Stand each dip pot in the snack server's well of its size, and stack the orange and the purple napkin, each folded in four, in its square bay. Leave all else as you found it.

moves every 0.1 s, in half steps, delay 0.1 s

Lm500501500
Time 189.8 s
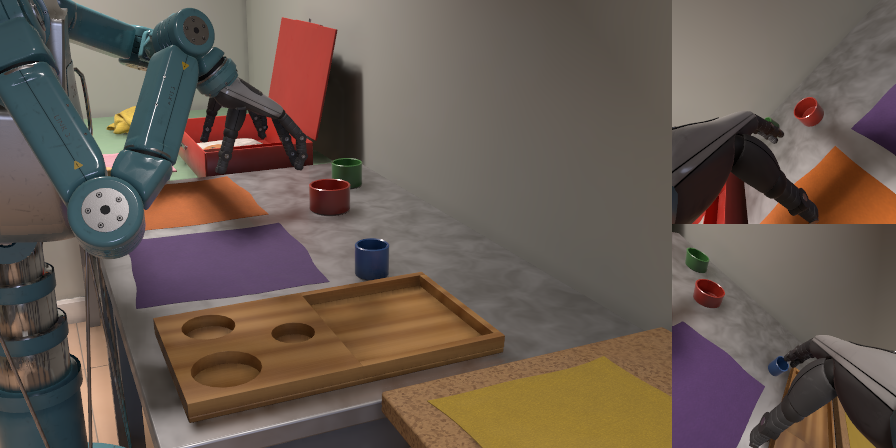C520 R471573532500600500595500530096t515488623i521606624m504606625e427577480 L449583625500600500405500470096t515512623i521394624m504394625e392547682

R512506501t500506501i500494501m500494500e502494492 L510502508t500496501i500505501m500505500
R530514502t500511501i500489501m500488500e506484481 L528504520
R553522503t500508501i500493501m500488500e514474472 L549506531i500505501m500505500
R569528504500502500500t500506500i500495500m500495500e518472475 L563508542t500495501m500501500
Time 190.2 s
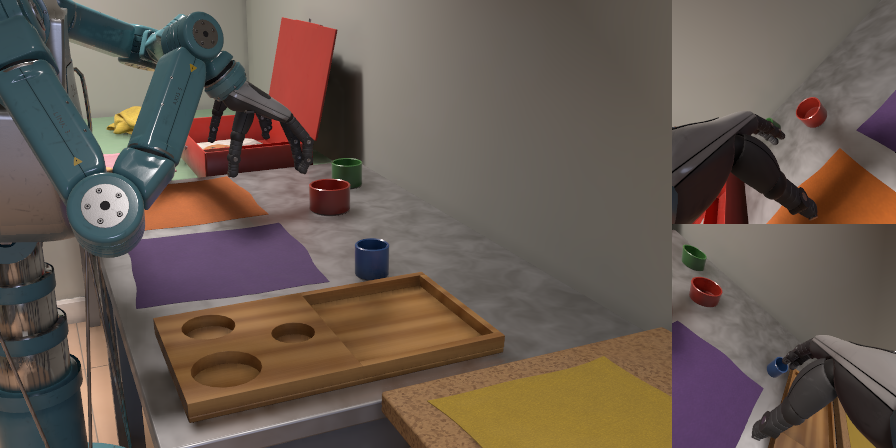C520 R477576533500600500595500530084t515497624i521596626m504596625e429574476 L454584629500600500405500470094t515508624i521400625m504399625e392546683

R581532505t500501500i500499500e518482494 L574510548500502500500t500491502i500505501m500502500
R589536505t500510501i500493501m500498500e518494512 L579512554t500499500i500500499m500501500
R593540506t500502500i500499500m500498500e522498523 L582514556i500499500
R593540506500502498500t500508500i500496500m500497500 L584514557
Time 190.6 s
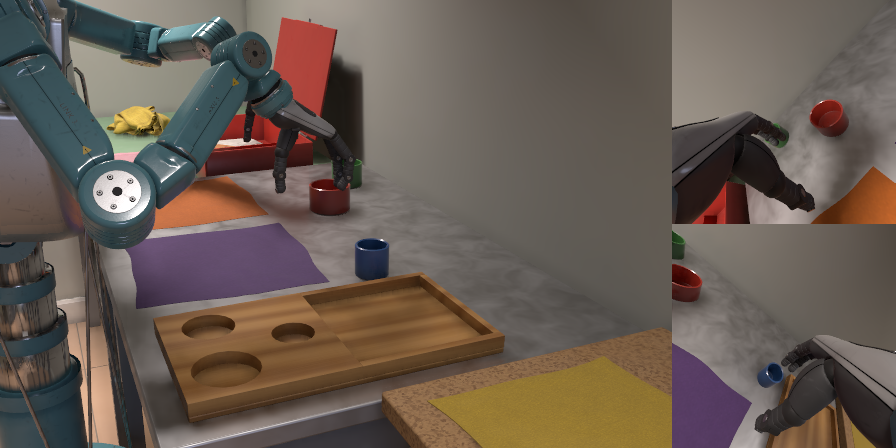C520 R496583534499600499596501530074t515503625i521592626m504594625e433571478 L471586640499600500404499470089t515505625i521401625m504400625e393544682

R587536506t501515500i500491500m500494500 L584512557500502498500i500499500
R576530506t500501500i500500499m500499500 L582512554
R560524505500502498500t500493500i500503500m500501500 L582512554
R546520504m500503500 L584512555
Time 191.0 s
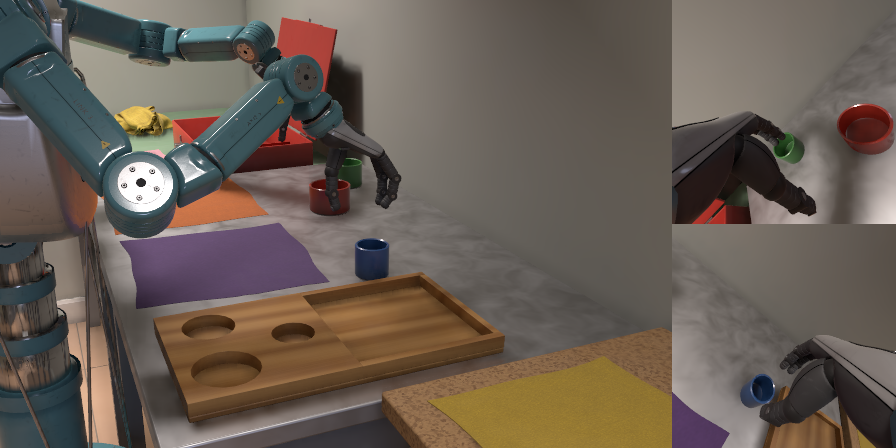C520 R512590535499600500596501528068t515507625i521590626m504591625e439570484 L489589652499600500404499471091t515506624i521400625m504400625e400543678

R528512502i500503500 L577510551
L568510545500502498500
R502500500 L554508536
L541506527
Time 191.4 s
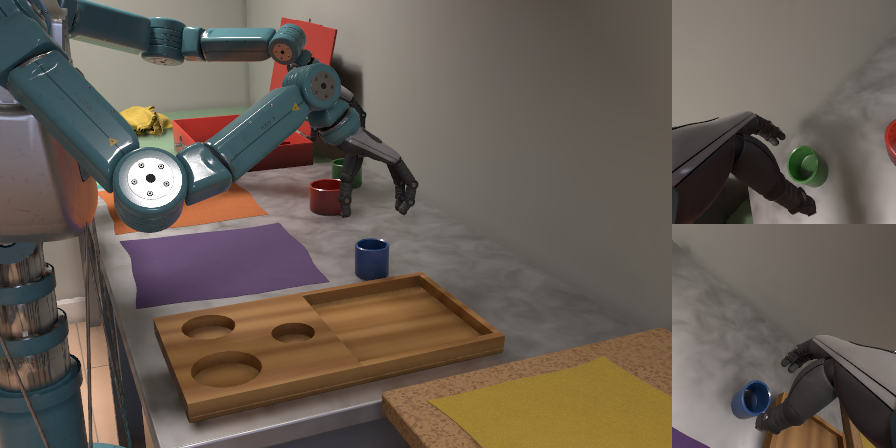C520 R516592535500600500596500528077t515501625i521593626m504593625e440570486 L503591662499600499404499472091t515506624i521400625m504400625e409541669

L525504516
hold
L502500500
hold
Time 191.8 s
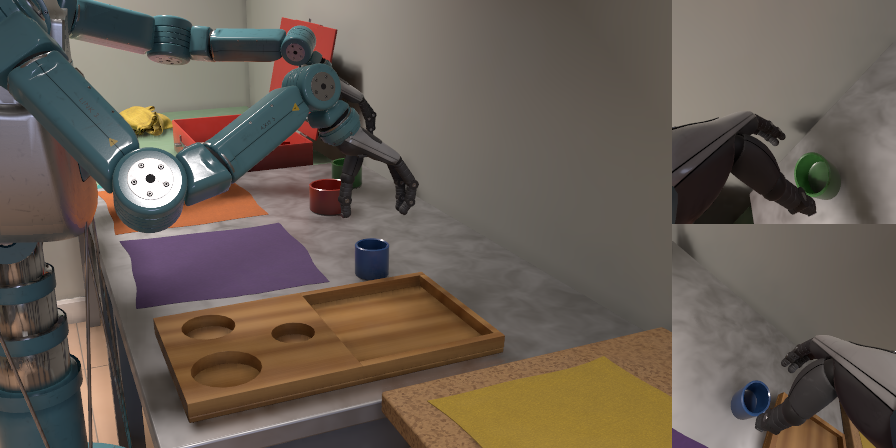C520 R516592535500600500596500528077t515501625i521593626m504593625e440570486 L507591664500600500404500472091t515506624i521400625m504400625e411541667

hold
R500504500 L500504498
R500516502 L500518498
R497532503 L502534498
R497548503 L504548499e505512487
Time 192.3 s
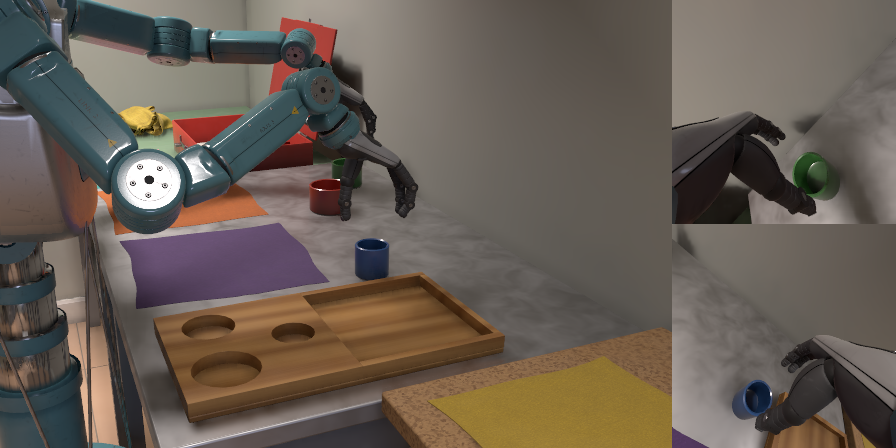C520 R515595536500600500596500528077t515501625i521593626m504593625e439571486 L507595664500600500404500472091t515506624i521400625m504400625e411542665

R497556503 L505554497e506514483
R498554502 L502552498e504518480
R498550502 L500548498e504518480
R500540502 L498540500
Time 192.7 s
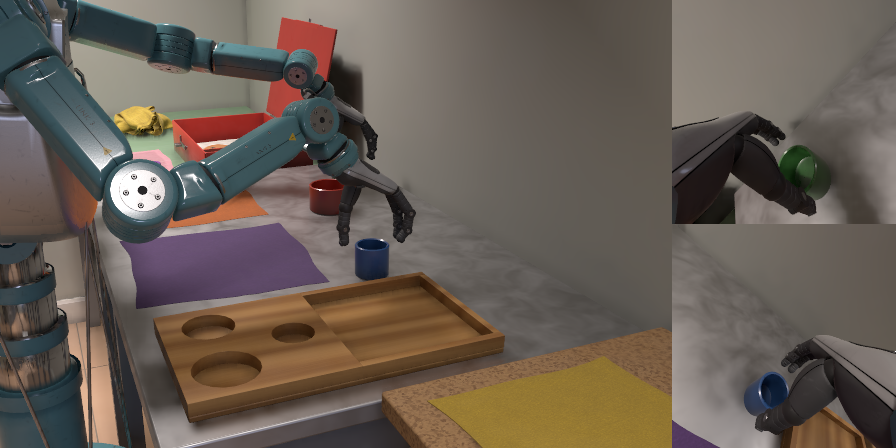C520 R515608536500600500596500528077t515501625i521593626m504593625e435574486 L508607664500600500404500472091t515506624i521400625m504400625e413546661

R500530500 L500530500
R500514500 L500516500
hold
hold
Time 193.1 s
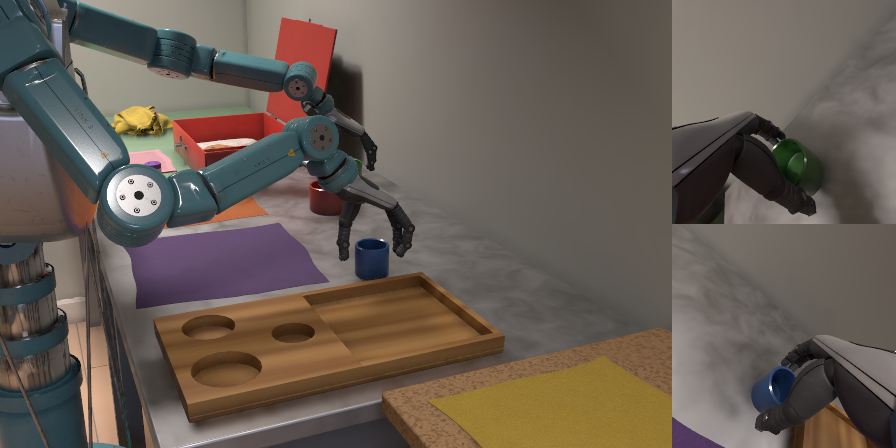C520 R515610536500600500596500528077t515501625i521593626m504593625e434575487 L507610664500600500404500472091t515506624i521400625m504400625e413547660

Rt500501500i500498500m500497500 Lt500497500i500503500m500503500
Rt500503500i500496500m500495500 Lt500495500i500505500m500505500
Ri500496500m500495500 Lt500495500i500505500m500505500
Rt500503500i500496500m500495500 Lt500495500i500505500m500505500
Rt500503500i500496500m500495500 Lt500495500i500505500m500505500
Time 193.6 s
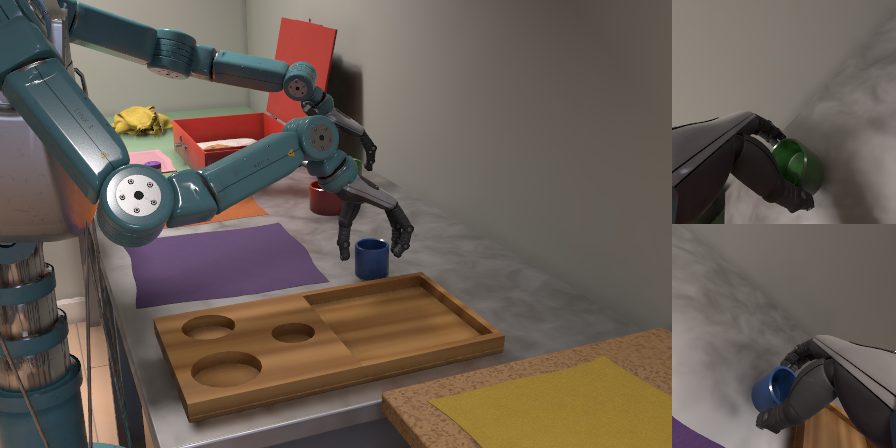C520 R515610536500600500596500528068t516504625i521588626m504587625e434575487 L507610664500600500404500472078t516500624i521407625m504406625e413547660

Ri500496500m500495500 Lt500495500i500505500m500505500
Rt500503500i500496500m500495500 Lt500495500i500505500m500505500
Ri500496500m500495500 Lt499500500i500505500m500505500
Rt500503500i500495500m500495500 Li500505500m500505500
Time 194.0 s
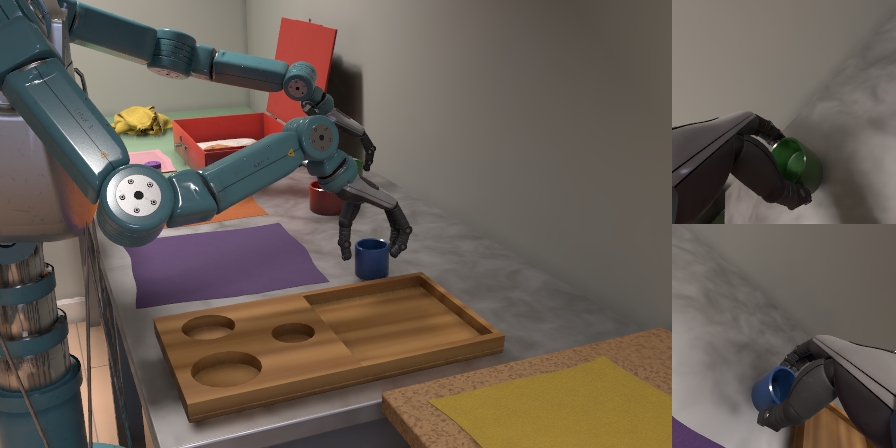C520 R515610536500600500596500528061t516507625i521584626m504581625e434575487 L507610664500600500404500472069t515496624i521413625m504412625e413547660

Rt500503500i500495500m500495500 Lt500502500i500505500m500505500
Rt500503500i500495500m500495500 Li500499500m500505500
Rt500503500i500495500m500495500 Li500499500m500505500
Rt500504500i500495500m500499500 Lt500499500i500501500m499500500
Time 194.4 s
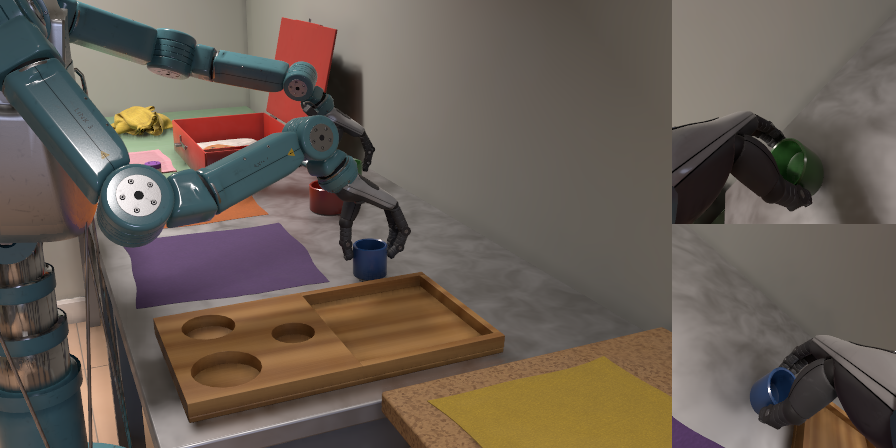C520 R515610536500600500596500528053t516509625i521578626m504576626e434575487 L508610664500600500404500472068t515498624i521414625m504417625e413547660

Rt499499500i500495500 Lt500487501i500509500m500502500
Ri500498500 Lt501475499i500516499m500506499
Rt500510499i500494499m500495499 Lt501468497i500519498m501510498
Rt502523497i500488497m500492498 Lt501470497
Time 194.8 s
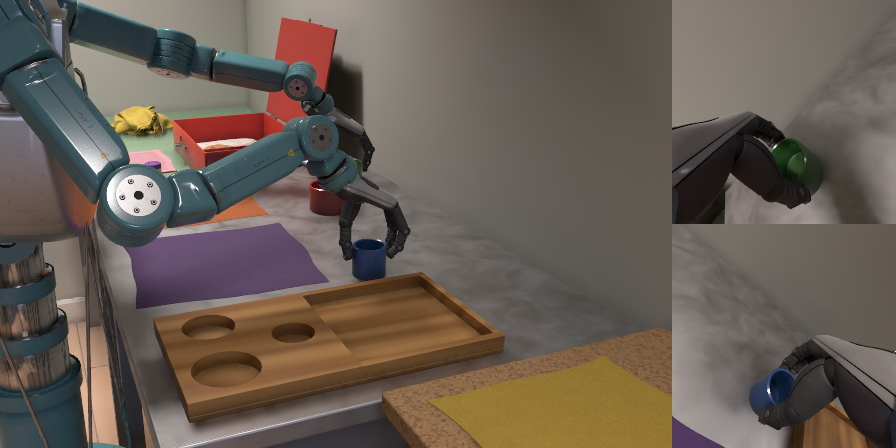C520 R515610536500600500596500528050t515510625i521575625m504575625e434575487 L507610664500600500404500472063t515495625i522417626m504417625e413547660

Rt502532494i499482495m500489497 Lt501470496i499520497m500512498
R500496500t502529495 L500496500t502470496
R500478500t502531494i499480495m500487497 L500476500
R500454498 L500452498
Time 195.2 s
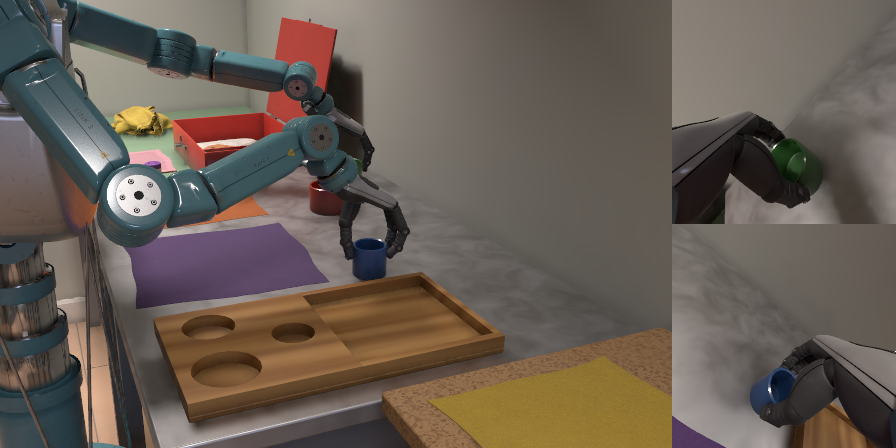C520 R515609536500600500596500528048t515511625i521574625m504575625e435575486 L508609664500600500404500472063t515495625i521417625m504417625e413547661

R497432493502500500500m501488497 L498430491500504500500
R492422482 L494418478498510500500
R481432455504500501500 L485430448498516500500
R470450428506500501500 L476454419498520502500
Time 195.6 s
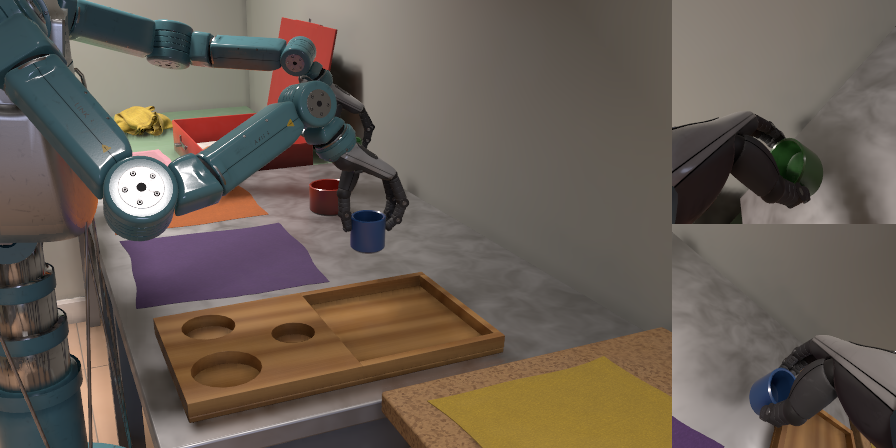C520 R513594531500600501596500528048t516511625i521574625m504574626e436571481 L506593658500600499402500479063t515495624i521417625m504417625e410542667

R462474412505500503500 L472478402496522501500e494498509
R459492405505500503500 L471494396496524501500
R457500405506500501500 L471500398496526501500
R457500405506500501500 L471500398496526501500
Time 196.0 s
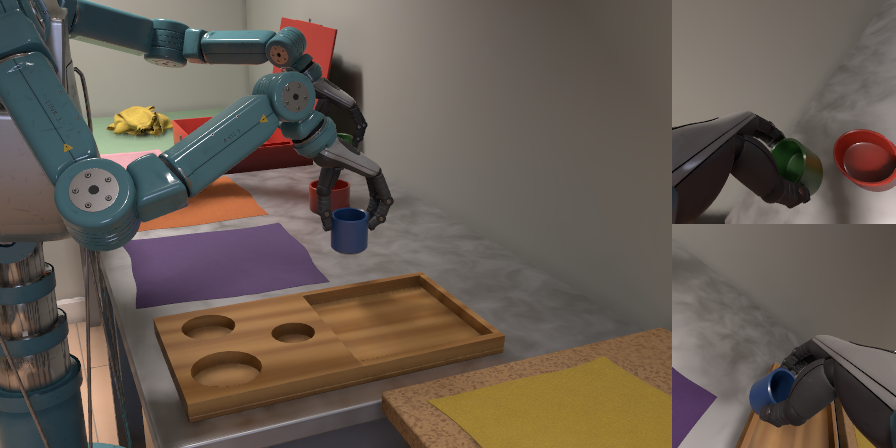C520 R504591512499600506596500528048t516511625i521574625m504574626e425568465 L500591636499600497400499496063t515495624i521417625m504417625e409543667

R459500403505500503500 L471500396496528501500
R459500403505500503500 L471500396496528501500
R459500405505500503500 L471500398495528503500
R458500407505500503500 L471500396493528503500e516504475
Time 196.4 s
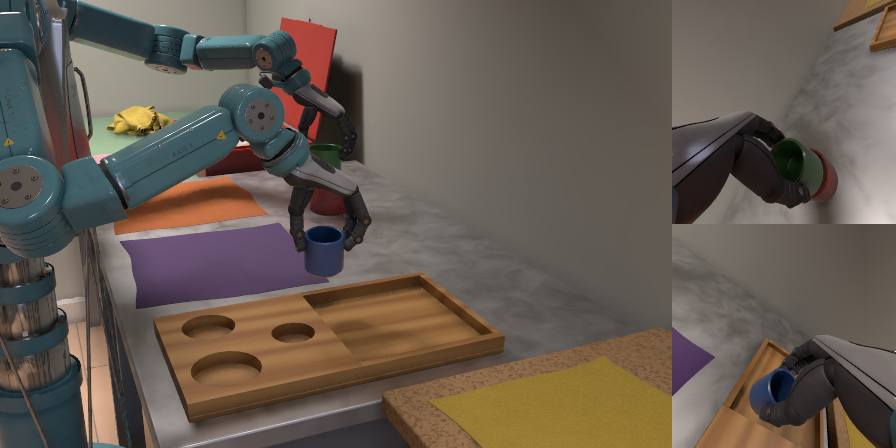C520 R494591489497599511596500528048t516511625i521574625m504574626e410564452 L493591611497600494402498519063t515495624i521417625m504417625e411546663

R463500414506500501500 L471500396494528501500
R468500428506500501500 L473498398496528501500
R477500444503500503500 L471500398496528501500
R484500460502500502500 L472500400496526501500
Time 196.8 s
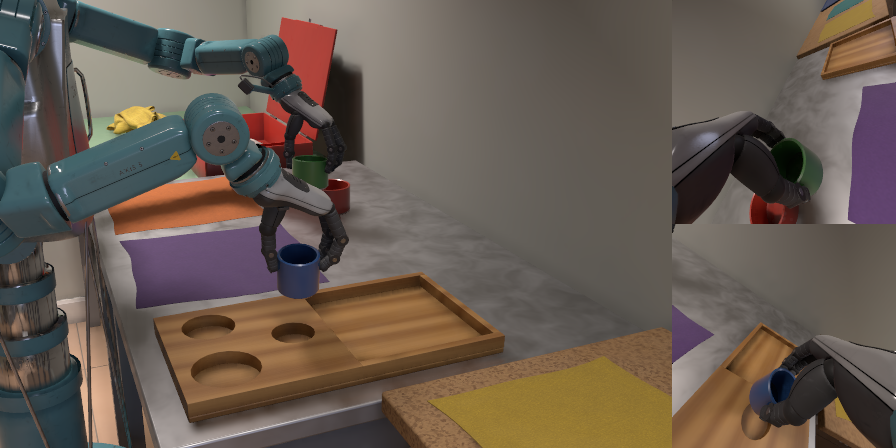C520 R488591476496599515596499528048t516511625i521574625m504574626e399563449 L487591591495600491407499537063t515495624i521417625m504417625e415547656

R490500478 L475500407496524501500
L478498420496522501500
L483498437496520499500
L487498456496516499500
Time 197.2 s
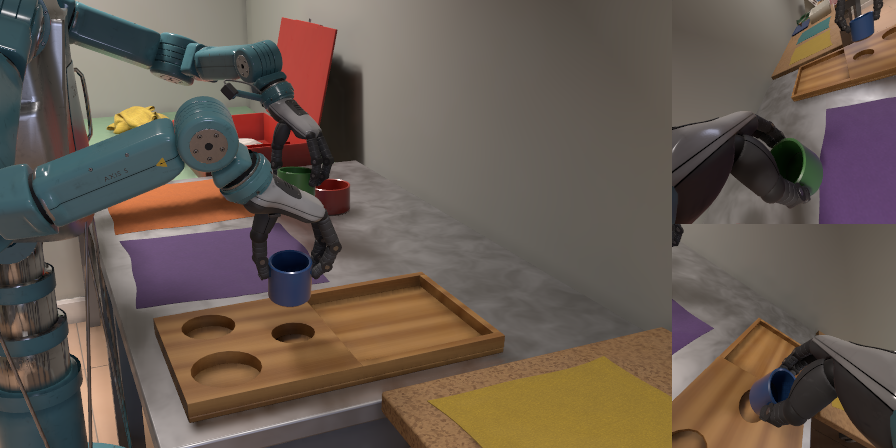C520 R487591473496599515596500528048t516511625i521574625m504574626e398563449 L482591574493599490415500552063t515495624i521417625m504417625e418549647

L492500478498510500500
L497500493
hold
hold
R500500500502500500500
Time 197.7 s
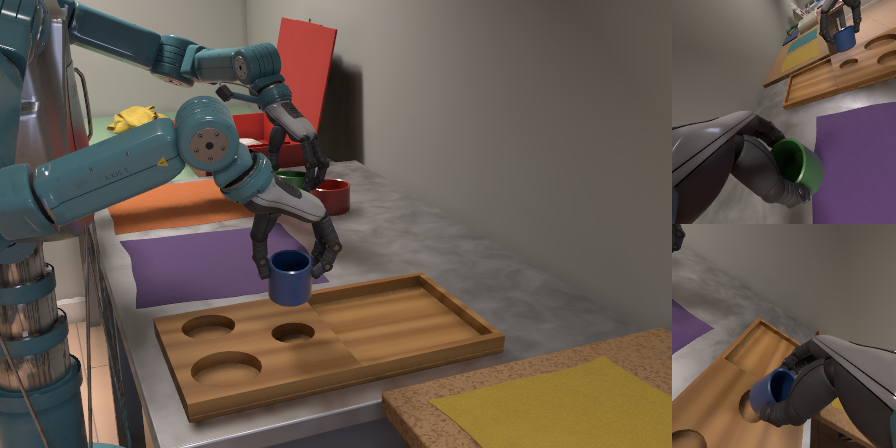C520 R487591473496599515596500528048t516511625i521574625m504574626e398563449 L481591571493599489417500556063t515495624i521417625m504417625e419549646

hold
hold
hold
R502514502498500500500
R503530505496500499500
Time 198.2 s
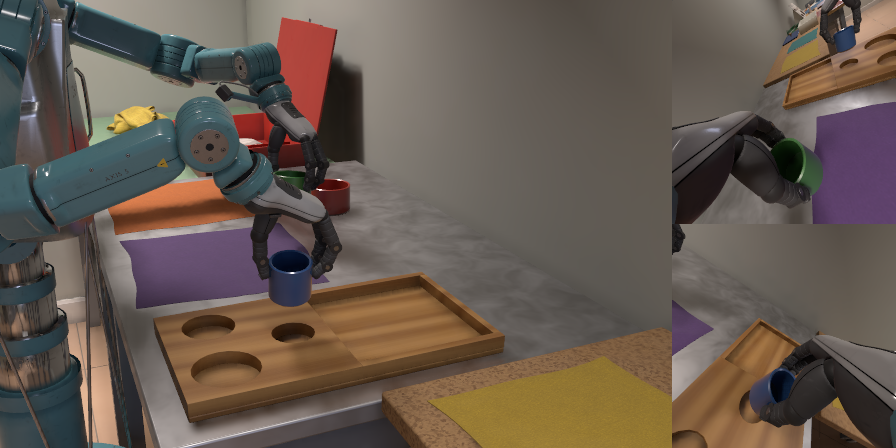C520 R487591473495599516596500528048t516511625i521574625m504574626e398564449 L481591571493599489417500556063t515495624i521417625m504417625e418549646

R501540504
R502540502
R500536502
R500528502
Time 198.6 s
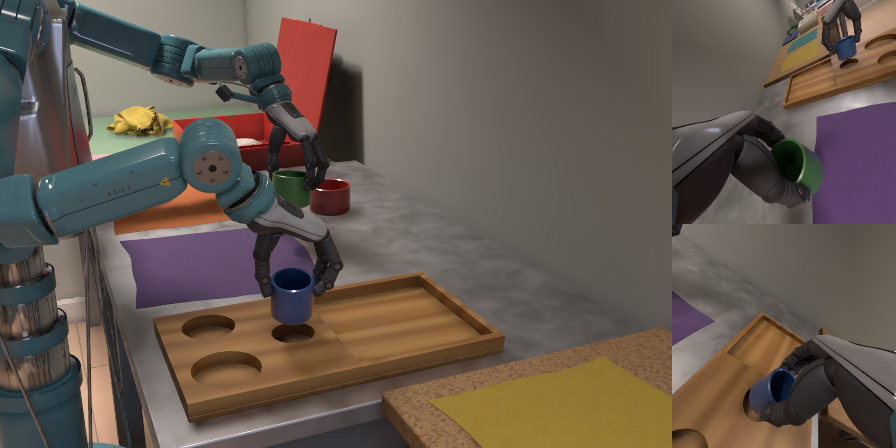C520 R487601474496599514596500528048t516511625i521574625m504574626e397566451 L481591571493599489417500556063t515495624i521417625m504417625e418549646

R500522500
R500516498496502499500
R500510500490500498500
R499506504485500495500
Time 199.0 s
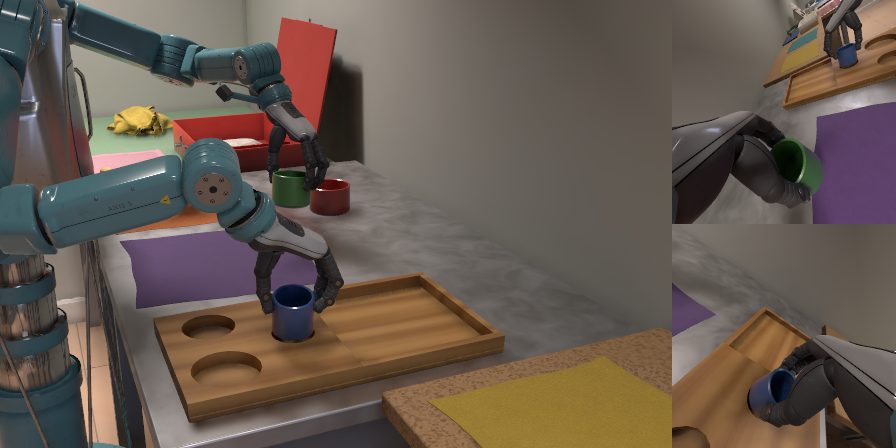C520 R487604474496599512596500528048t516511625i521574625m504574626e396567452 L481591571493599489417500556063t515495624i521417625m504417625e418549646

R499508506483500494500
R496510507485500495500
R496516507488500497500
R499518506492500498500
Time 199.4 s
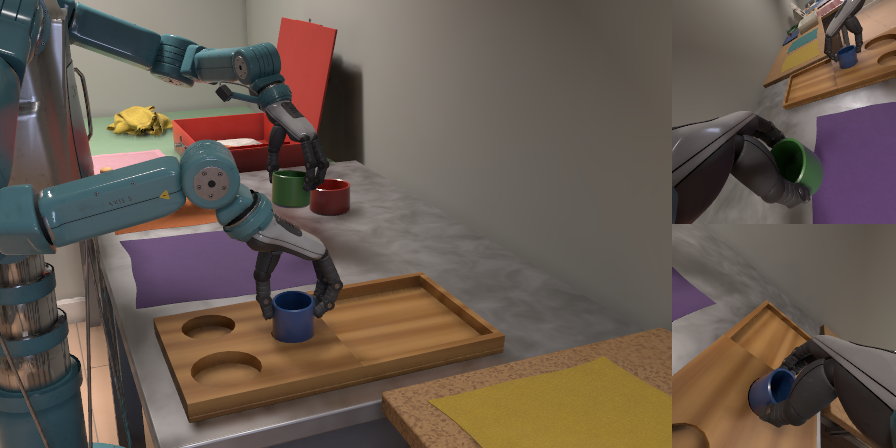C520 R487606475500600501596500528048t516511625i521574625m504574626e395568452 L481591571493599489417500556063t515495624i521417625m504417625e418549646

hold
R500502502
hold
hold
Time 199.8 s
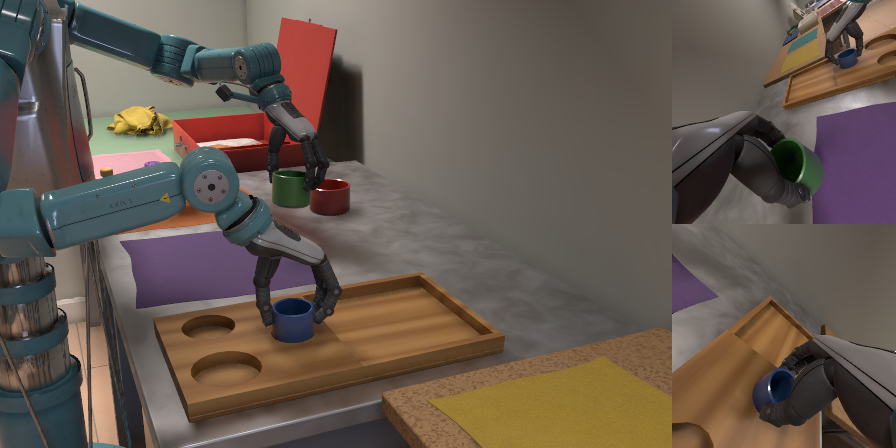C520 R487608475500600498596500528048t516511625i521574625m504574626e395569453 L481591571493599489417500556063t515495624i521417625m504417625e418549646

Rt502524496i499486497m500491497
Rt500508499i500495499m500497499
Rt500499500i500501500m500501500
Rt500499500
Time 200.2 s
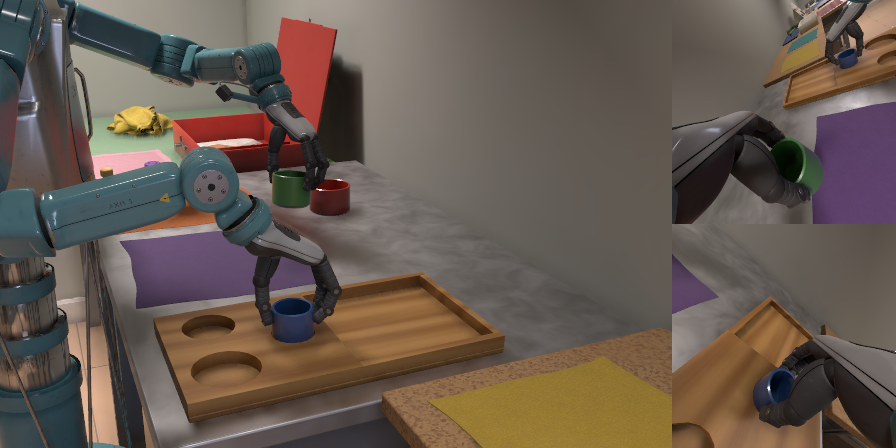C520 R487608475500600498596500528052t516509624i521575625m504575626e395569453 L481591571493599489417500556063t515495624i521417625m504417625e418549646

R500500500t500499500i500502500m500502500
Rt500499500i500502500m500503500
Rt500496500i500508500m500507500
Rt500494500i500510500m500510500
Rt500497500
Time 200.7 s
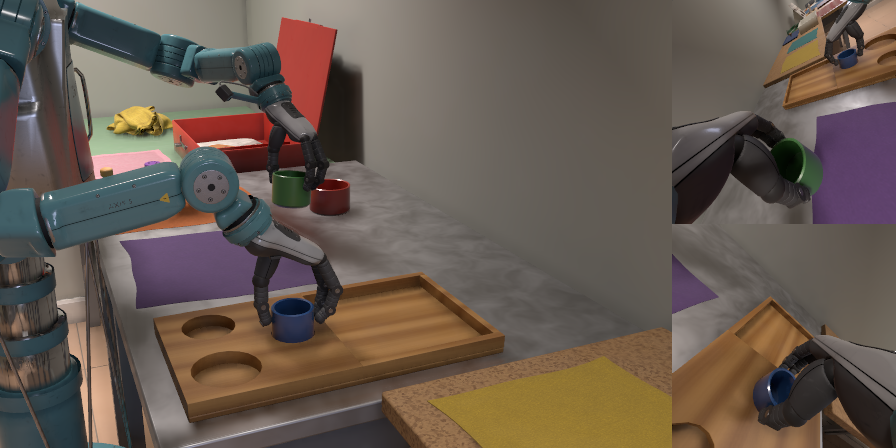C520 R487608475500600498596500528059t516506624i521580625m504580626e395569453 L481591571493599489417500556063t515495624i521417625m504417625e418549646

Rt499501500
R500496500t499504500 L499498504e501492504
R500478500 L495498523e495494523
R500454502t500502500 L488498547e485500544
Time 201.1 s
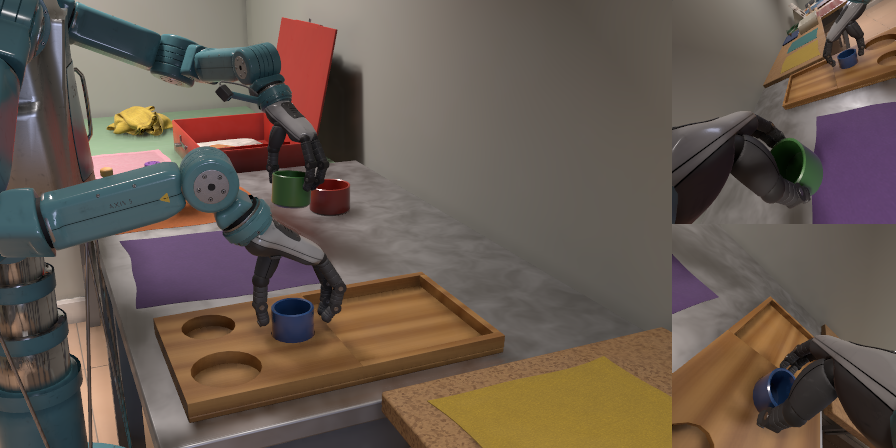C520 R487608475500600498596500528065t515506624i521586625m504587626e395568452 L481591572493599489417500556063t515495624i521417625m504417625e418548648

R501434516 L481498572e473502562
R503424535500498500500t500497500i500503500m500503500 L477496589i498520497m502512498e462500574
R505442564t500492500i500509500m500508500 L472496600e454498580
R505468591500496500500t500487500i500513500m500514500 L472498604500500502500e448496579
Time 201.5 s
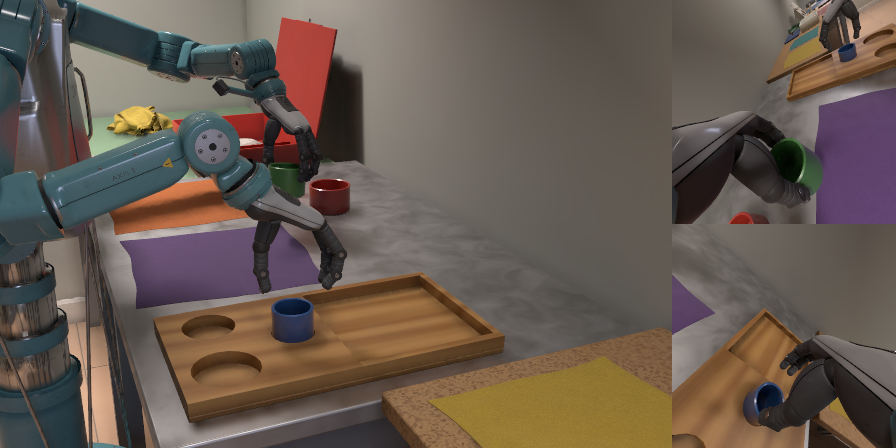C520 R488594480501600498596500529067t515506625i521588625m504588626e400565450 L477590588494599489417501556063t515495624i521417625m504417625e410548663

R508486604t500484498i500516499m500517499 L471498606e445492574
R508496606502496500500e556516533 L471496606
R508500608502496500500m501506500e558524543 L471496606
R508500608502496500500e558526553 L471496606
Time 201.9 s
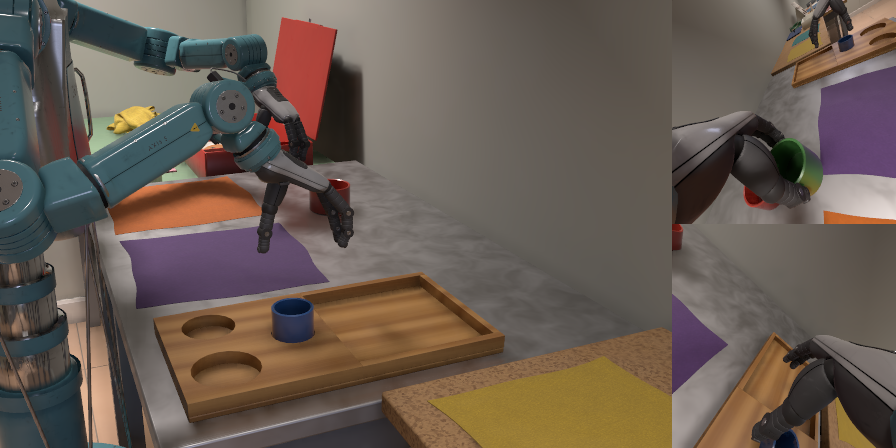C520 R489591502500600498595500531096t515490623i521605624m504606625e413568457 L471590611493599489417501556063t515495624i520417625m505417625e397546678

R508500608500496500500e558528562 L471496606
R508500608500496500500 L471496606
R508502608502496500500 L471498606
R508502608502494500500 L474496605
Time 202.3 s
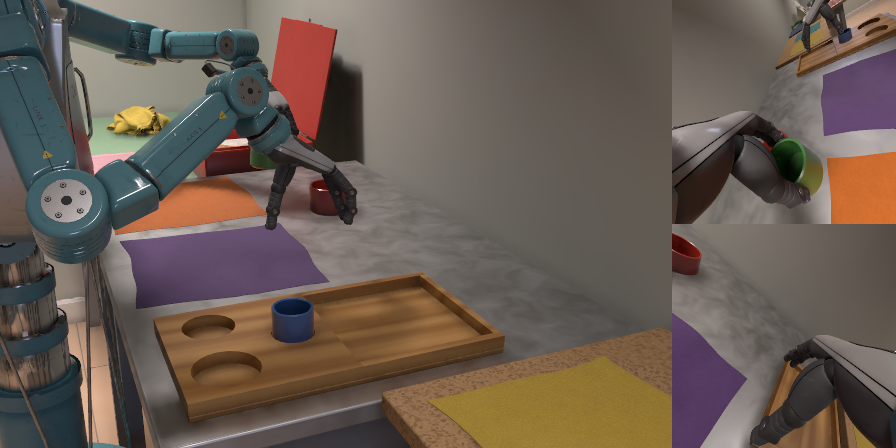C520 R491591526500600498594501534096t515488623i521605624m505606626e425574471 L464589634493599489417501556063t515495624i520417625m505417625e384543689

R508500608 L474496595
R508500606502496500500 L476496583
R508500606502494498500 L482498566
R508500606500494498500 L488500547
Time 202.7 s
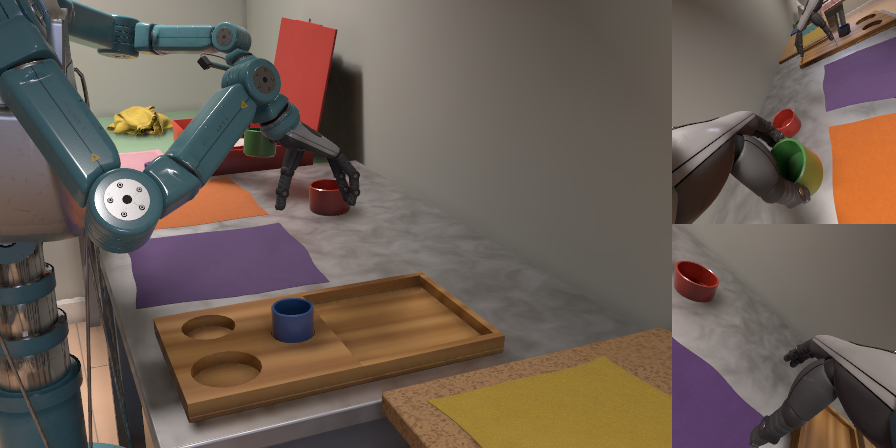C520 R493591552500600499593500538096t515488623i521605624m505606626e434576490 L458588655493599489417500556063t515495624i520417625m505417625e374540693

R508500608500496500500 L495498525
R508500608502496500500
R508502606502494500500
R506502606e525476577
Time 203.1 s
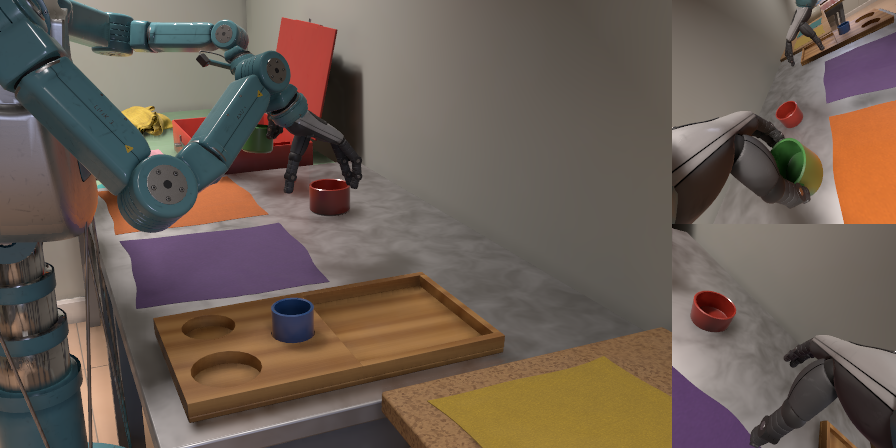C520 R494591573500600499592501540096t515488623i521605624m505606626e440575509 L458588658493599489417500556063t515495624i520417625m505417625e373540694

R508500608500496498500e528466571
R508500608500496498500e521466576
R508500606502496498500
R507500604502496498500
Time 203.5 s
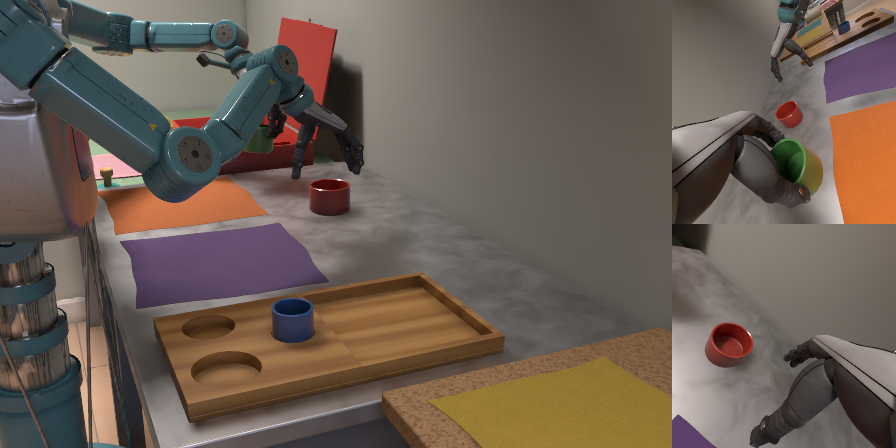C520 R496592599500600499590500543096t515488623i521605624m505606626e444568526 L458588658493599489417500556063t515495624i520417625m505417625e373540694

R506500597502496500500e509454572
R506500585502496500500e517446557
R507500565e514452542
R503500544502498500500e508464528
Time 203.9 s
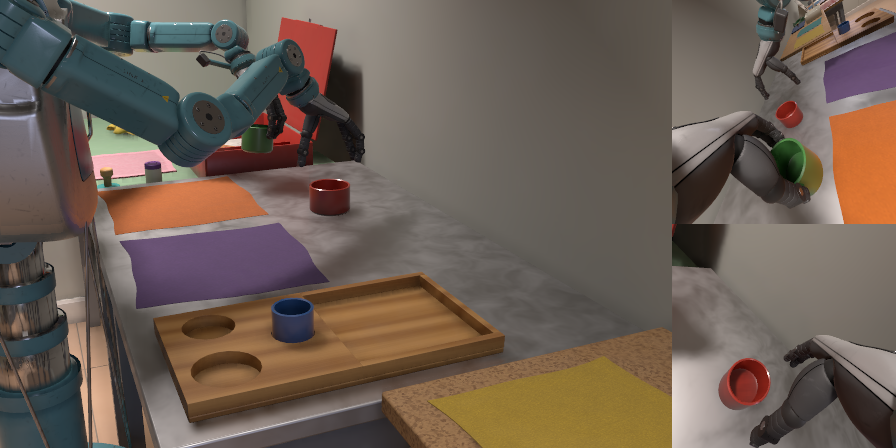C520 R497592617500600499589500546096t515488623i521605624m505606626e447557540 L458588658493599489417500556063t515495624i520417625m505417625e373540694

R501500523e505480513
Re502494502
hold
hold
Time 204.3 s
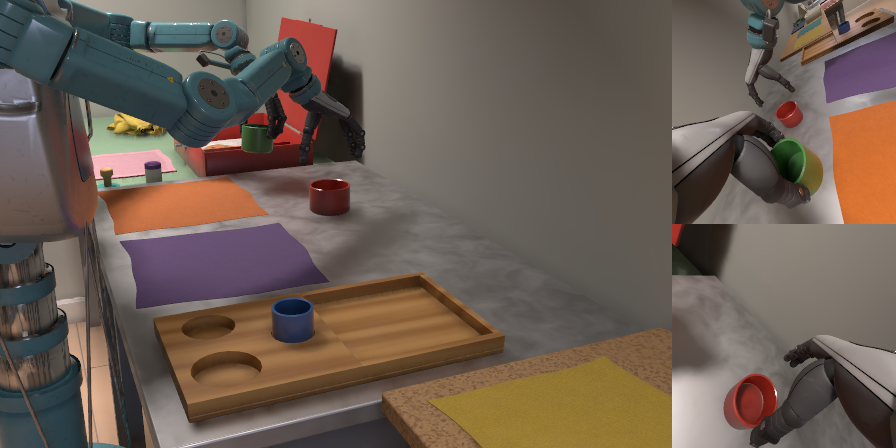C520 R498592620500600500589500546096t515488623i521605624m505606626e447554542 L458588658493599489417500556063t515495624i520417625m505417625e373540694

hold
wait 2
Lt503470497i500520497m500511498
hold
hold
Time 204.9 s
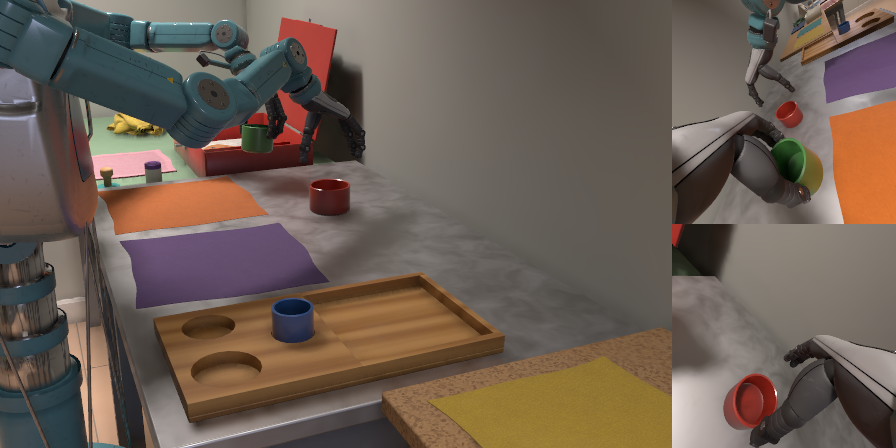C520 R498592620500600500589500546096t515488623i521605624m505606626e447554542 L458588658493599489417500556063t516495625i521417625m505417625e373540694

hold
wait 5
R500524502e501502496
R497548503e499504494
R498566502e499504494
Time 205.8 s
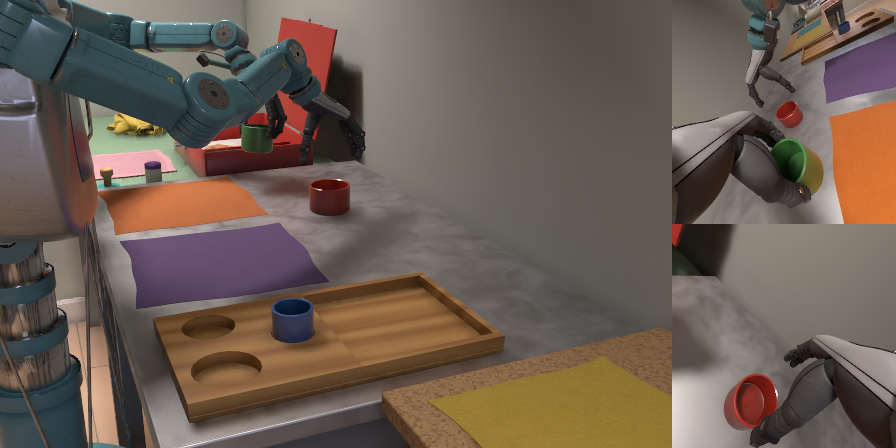C520 R497597620500600500589500546096t515488623i521605624m505606626e447555542 L458588658493599489417500556063t516495625i521417625m505417625e373540694

R498570502e499502496
R498560500e500500498
R500544500e500498500
R500524498e500498500
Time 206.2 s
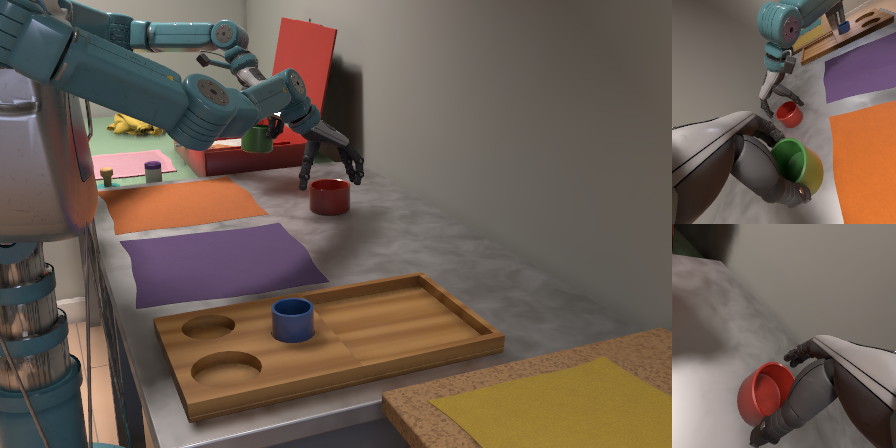C520 R497610621500600500589500546096t515488623i521605624m505606626e447555542 L458588658493599489417500556063t516495625i521417625m505417625e373540694

hold
R500500500
hold
Lt501470496
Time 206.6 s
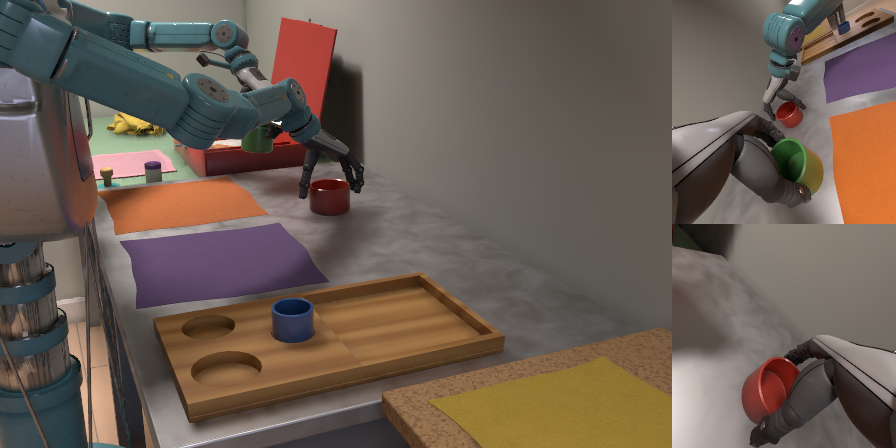C520 R497611620500600500589500546096t515488623i521605624m505606626e447555542 L458588658493599489417500556063t516495625i521417625m505417625e373540694

hold
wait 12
Rt500506502i500496501m500499500
Rt500511502i500491501m500495500
hold
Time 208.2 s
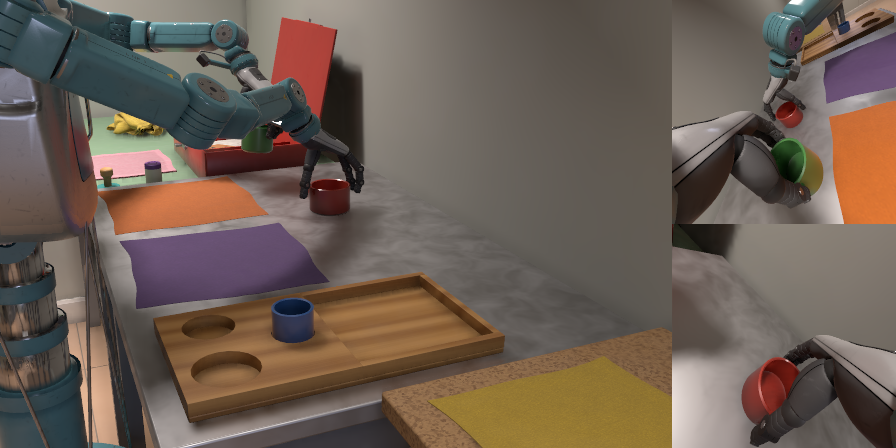C520 R497610621500600500589500546095t515493624i521601625m505605626e447555542 L458588658493599489417500556063t515495624i521417625m505417625e373540694

Ri500495500m500496500
Rt500499500i500495500m500496500
Ri500495500m500496500
Ri500495500m500496500
Ri500501500m500495500
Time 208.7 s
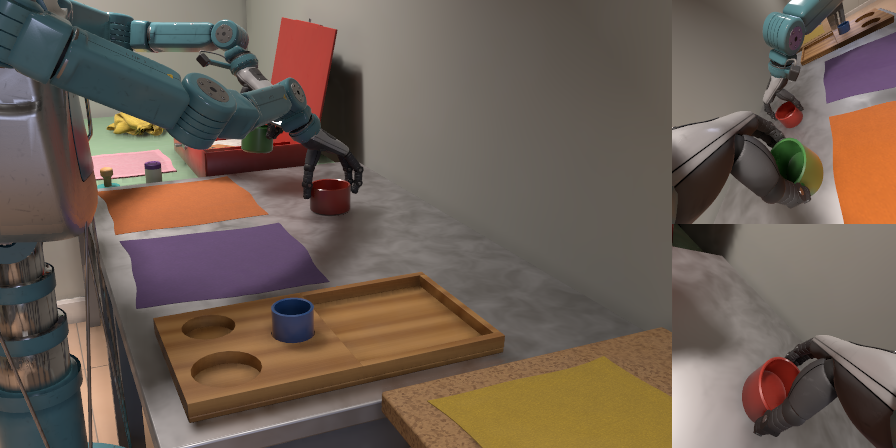C520 R497611621500600500589500546085t515496624i521593625m505598626e447555542 L458588658493599489417500556063t515495624i521417625m505417625e373540694

Rm500495500
Rm500495500
Rm500495500
Rm500495500
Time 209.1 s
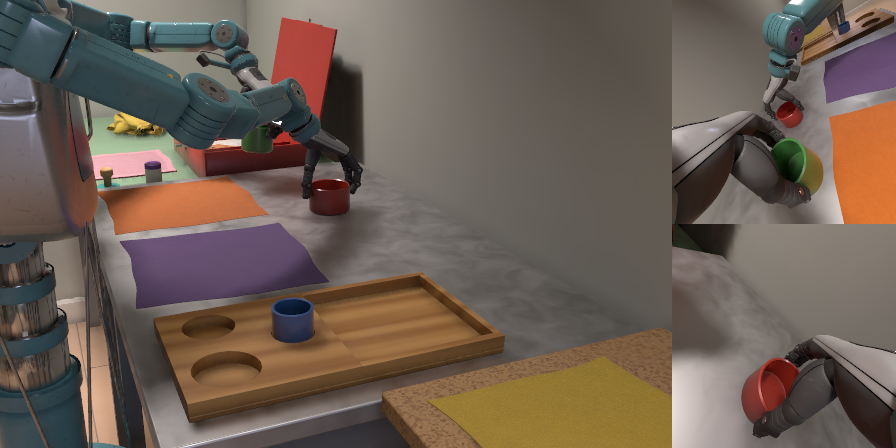C520 R497610621500600500589500546083t515495624i521594625m505592626e447555542 L458588658493599489417500556063t515495624i521417625m505417625e373540694

Rt500504501i500497501m500499500
Rt500516502i499490501m500497500
Rt501528501i499483500m500493499
Rt501531500i499481500m500490499
R500498500m500489499 L500500498
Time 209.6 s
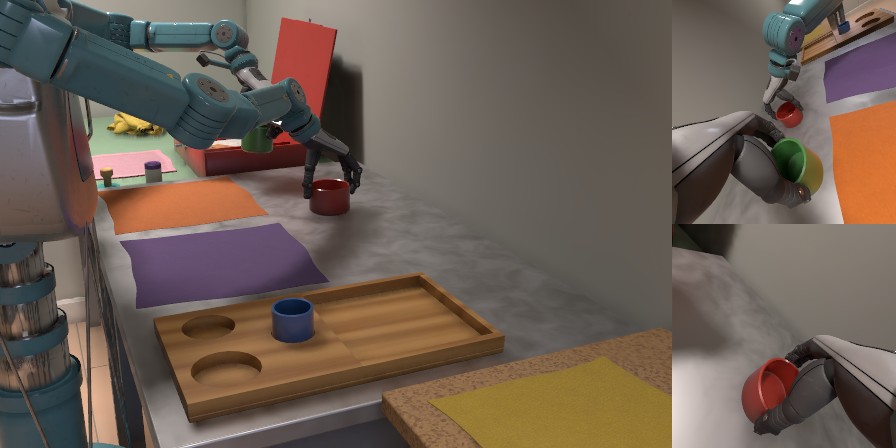C520 R497610621500600500589500546077t515500625i521592626m504592625e447555542 L458588658493599489417500556063t515495624i521417625m505417625e373540694

R500480500i500481500m500488499 L504500480
R500456500e521474486 L511500457
R502430490e532466474 L519500432e531504488
R501416476502498500500e533470462 L524502415e543506481
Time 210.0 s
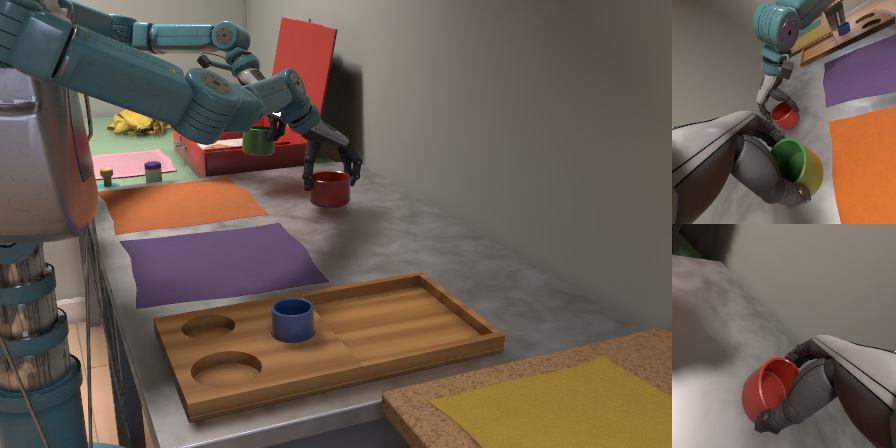C520 R497602620500600500589500546077t515500625i522592626m504592625e451551539 L460589650493599489417500556063t515495624i521417625m505417625e377541692

R501428447e531486433 L527502403
R500452416502500502500e528502408 L526502395
R500478396503500503500e519520394 L527502391
R499494389 L529500394
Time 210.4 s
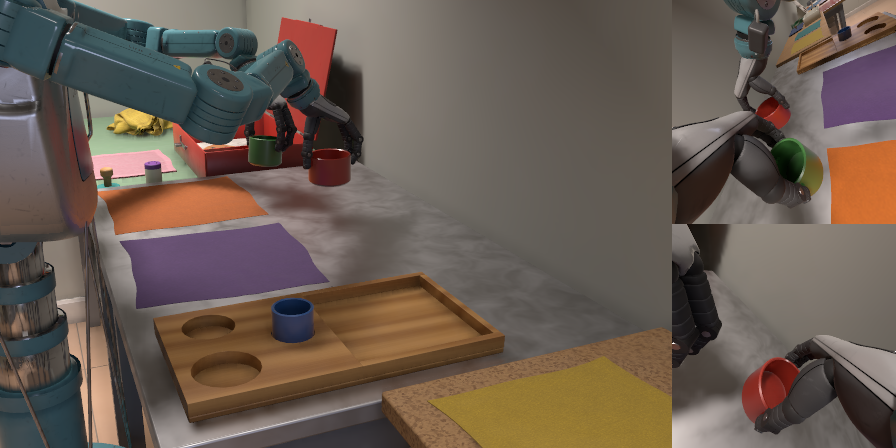C520 R497591601499600503588499547077t515500625i522592626m504592625e457551521 L467589625492599489417500556063t515495624i521417625m505417625e389544685

R499500387503500503500 L529500394
R499500387503498503500 L529502394
R499502387503498503500 L529504394t500470497
R501502388503500505500 L527502393
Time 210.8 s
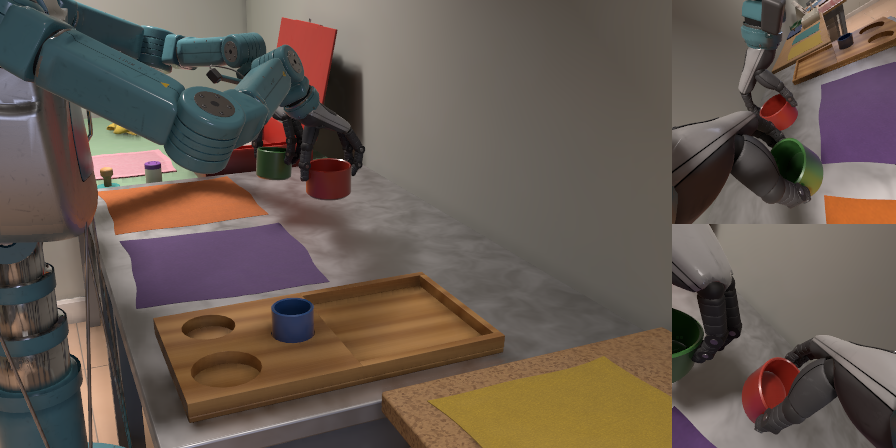C520 R497591580498600505588499548077t515500625i522592626m504592625e455553496 L472590605492599489417500556063t515495624i521417625m505417625e403548672

R501500390503500505500 L527502393
R499500389503498503500e469478395 L528502396e553500423
R499500398 L525502403e546496426
R499500408502500502500 L523500413
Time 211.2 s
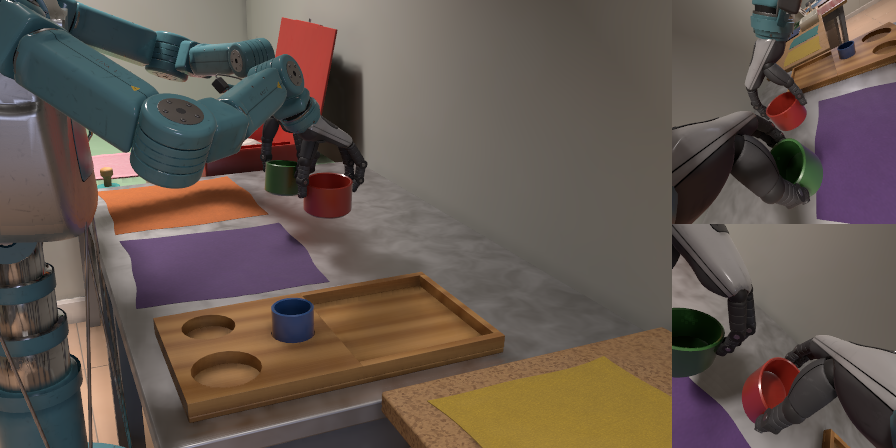C520 R497591554496600508587500548077t515500625i522592626m504592625e448550474 L479591580492599489417500556063t514495624i521418625m505417625e414548656

R501498429503500503500 L519500432
R501500447 L513500450t503470497
R500500471 L508500473
R500500490 L502500490
